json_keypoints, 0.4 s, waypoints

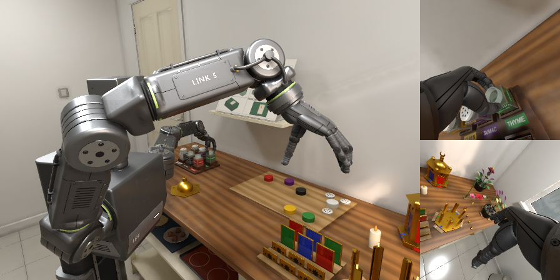R 567 -107 1299, 0 0 -100, 100 0 0, 81, tips 13 -10 103, 18 89 104, 3 90 105, -11 90 102, -24 88 86. L 40 875 950, 0 0 -100, -42 -91 0, 32, tips 12 -16 105, 20 -58 105, 5 -62 106, -9 -36 47, -18 -35 43. Base. Camera 539 -609 1491, -31 91 -29, 95 30 -5
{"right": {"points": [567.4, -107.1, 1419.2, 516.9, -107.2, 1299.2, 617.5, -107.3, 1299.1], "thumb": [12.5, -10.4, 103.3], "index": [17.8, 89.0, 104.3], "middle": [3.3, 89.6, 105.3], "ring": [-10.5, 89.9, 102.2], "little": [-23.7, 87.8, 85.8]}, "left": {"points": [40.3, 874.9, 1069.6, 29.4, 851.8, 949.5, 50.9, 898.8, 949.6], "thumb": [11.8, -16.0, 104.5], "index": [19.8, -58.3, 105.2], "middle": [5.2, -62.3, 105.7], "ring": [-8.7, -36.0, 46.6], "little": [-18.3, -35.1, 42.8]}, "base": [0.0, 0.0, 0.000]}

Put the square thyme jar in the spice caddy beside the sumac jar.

{"right": {"points": [567.4, -106.8, 1419.2, 517.0, -106.9, 1299.2, 617.6, -107.0, 1299.2]}, "left": {"points": [40.5, 874.8, 1069.9, 28.9, 850.3, 950.0, 51.4, 899.4, 949.9], "thumb": [11.8, -14.6, 104.6], "index": [20.0, -60.0, 105.4], "middle": [5.4, -63.8, 105.8], "ring": [-8.9, -35.4, 47.0], "little": [-17.8, -34.3, 43.5]}, "base": [-0.2, 0.0, 0.000]}
